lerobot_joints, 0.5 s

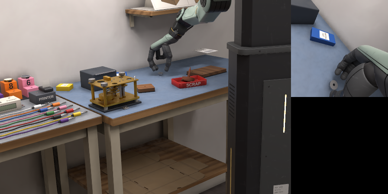R joints -6 37 42 32 -56 -60, 737 174 39, 0 0 -100, 60 80 0, 38, tips 19 27 148, 30 85 150, 8 84 150, -13 48 80. Torso joints 809. Base. Camera -1269 537 510, 95 -14 -29, -15 -99 -4
{"j1.pos": -6.0, "j2.pos": 37.0, "j3.pos": 41.7, "j4.pos": 32.3, "j5.pos": -56.1, "j6.pos": -59.8, "grip.pos": 33, "thumb_x.pos": 19.0, "thumb_y.pos": 26.9, "thumb_z.pos": 148.2, "index_x.pos": 30.3, "index_y.pos": 85.1, "index_z.pos": 149.6, "middle_x.pos": 7.8, "middle_y.pos": 83.7, "middle_z.pos": 149.7, "ring_x.pos": -13.5, "ring_y.pos": 48.5, "ring_z.pos": 79.6, "t1.pos": 808.6, "forward.pos": 0.0, "left.pos": 0.0, "turn_left.pos": 0.0}

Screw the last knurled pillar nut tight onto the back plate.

{"j1.pos": -6.0, "j2.pos": 39.1, "j3.pos": 34.1, "j4.pos": 34.5, "j5.pos": -51.4, "j6.pos": -63.6, "grip.pos": 25, "thumb_x.pos": 19.5, "thumb_y.pos": 30.1, "thumb_z.pos": 149.0, "index_x.pos": 30.3, "index_y.pos": 81.4, "index_z.pos": 149.6, "middle_x.pos": 7.8, "middle_y.pos": 80.2, "middle_z.pos": 149.5, "ring_x.pos": -13.5, "ring_y.pos": 48.5, "ring_z.pos": 80.6, "t1.pos": 808.6, "forward.pos": 0.0, "left.pos": 0.0, "turn_left.pos": 0.0}
